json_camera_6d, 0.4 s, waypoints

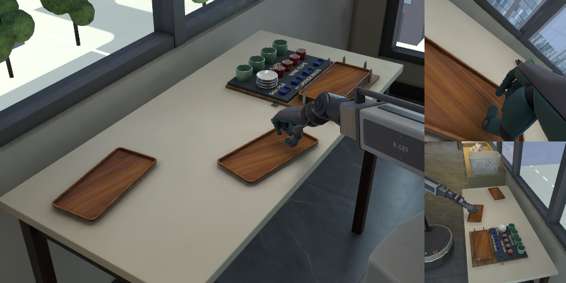R 205 -7 1618, -11 72 69, -57 -61 55, 5, tips 18 30 104, 18 65 105, 6 36 87, -8 31 79, -18 32 70. Base. Camera 1755, -2 -83 -56
{"arm": {"position": [0.205, -0.007, 1.618], "rotation": [-0.814, 0.335, -0.474, -0.571, -0.610, 0.550], "gripper": 0.005, "thumb": [0.018, 0.030, 0.104], "index": [0.018, 0.065, 0.105], "middle": [0.006, 0.036, 0.087], "ring": [-0.008, 0.031, 0.079], "little": [-0.018, 0.032, 0.070]}, "base": [0.000, 0.000, 0.000]}

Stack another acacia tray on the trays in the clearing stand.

{"arm": {"position": [0.204, -0.007, 1.619], "rotation": [-0.814, 0.335, -0.474, -0.571, -0.609, 0.551], "gripper": 0.005, "thumb": [0.018, 0.030, 0.104], "index": [0.018, 0.065, 0.105], "middle": [0.006, 0.036, 0.086], "ring": [-0.008, 0.031, 0.078], "little": [-0.018, 0.032, 0.071]}, "base": [-0.055, 0.021, -0.003]}
